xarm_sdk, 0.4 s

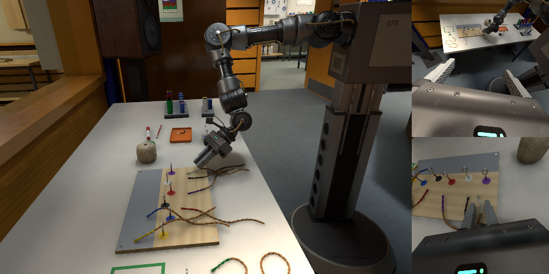R 314 -704 34, 32 -70 -63, -91 -42 0, 20. L 539 60 457, -21 -82 -53, -96 28 -7, 110. Camera 1092 -618 492, -91 -7 -42, -6 100 -2
right.set_servo_cartesian([314.1, -704.1, 34.2, -179.7, -50.9, -65.6])
right.set_gripper_position(154)
left.set_servo_cartesian([539.4, 59.7, 457.1, -172.8, -57.5, -112.7])
left.set_gripper_position(850)

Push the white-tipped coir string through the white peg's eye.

right.set_servo_cartesian([317.8, -711.1, 18.0, -179.6, -50.8, -66.5])
left.set_servo_cartesian([539.7, 59.3, 457.0, -172.8, -57.5, -112.6])
